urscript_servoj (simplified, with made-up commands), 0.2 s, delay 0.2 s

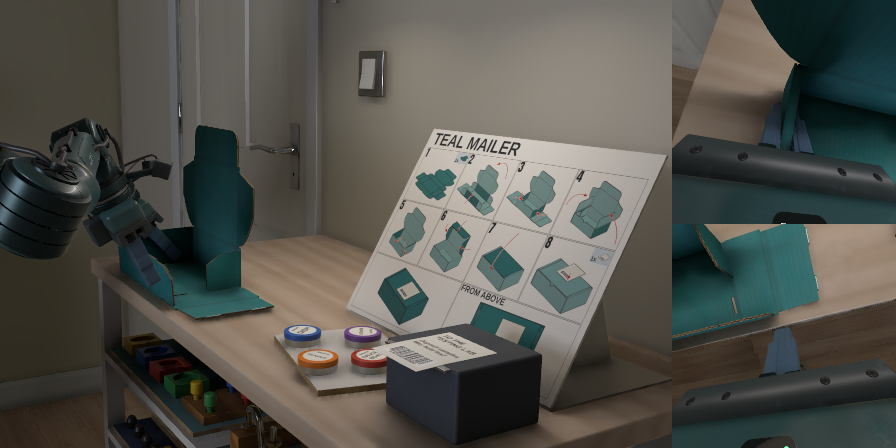R joints 46 49 -66 128 38 -90 71, 416 -177 910, 44 -1 -90, -3 -100 -1, 0. L joints 33 21 -49 100 8 -79 50, 550 106 875, 66 0 -75, 0 -100 0, 9. Torso joints 432. Base. Camera 43 -1301 1204, 51 84 -18, 86 -52 1
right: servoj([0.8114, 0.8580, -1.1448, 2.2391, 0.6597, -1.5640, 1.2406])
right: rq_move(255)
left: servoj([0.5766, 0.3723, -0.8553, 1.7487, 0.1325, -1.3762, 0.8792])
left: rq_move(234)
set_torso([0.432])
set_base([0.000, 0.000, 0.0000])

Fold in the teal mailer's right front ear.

right: servoj([0.7788, 0.7462, -1.1923, 2.1733, 0.5748, -1.5805, 1.2844])
left: servoj([0.5661, 0.3724, -0.8624, 1.7479, 0.1058, -1.3560, 0.8940])
left: rq_move(255)
